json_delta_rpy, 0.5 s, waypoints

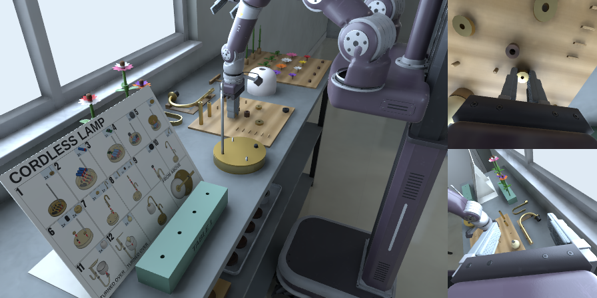R 606 -146 1122, 30 82 -49, 94 -34 -1, 94. L 470 56 823, -1 0 -100, -2 100 0, 22. Base. Camera -8 1106 1421, 37 -75 -55, -90 -44 0

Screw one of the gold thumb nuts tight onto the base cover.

{"right": {"position": {"x": 0.0, "y": 0.1, "z": 0.0}}, "left": {"position": {"x": -41.3, "y": 11.9, "z": 34.6}, "rotation": {"roll": 0.0, "pitch": -0.1, "yaw": 12.1}, "grip": 0.18}, "base": {"forward": 0.1, "left": 0.0, "turn_left": 0.0}}
